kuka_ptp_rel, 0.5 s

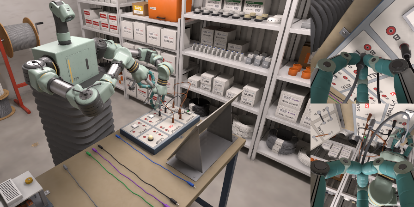R joints 83 11 -69 114 -148 99 103, 477 124 306, 38 52 -77, -81 59 0, 0, tips 0 -9 134, 6 4 134, -6 4 134. L joints 59 56 -67 108 -123 106 75, 415 261 92, -16 -25 -95, 47 83 -30, 7, tips 0 10 146, 11 -6 146, -10 -5 146. Torso joints 449. Base. Camera 1012 -833 841, -41 76 -50, 88 47 -1

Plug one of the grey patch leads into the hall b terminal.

L: PTP_REL {A1 -1.13, A2 -0.29, A3 -0.16, A4 -0.21, A5 -0.75, A6 -1.31, A7 0.40}
L: GRIP(10.1)
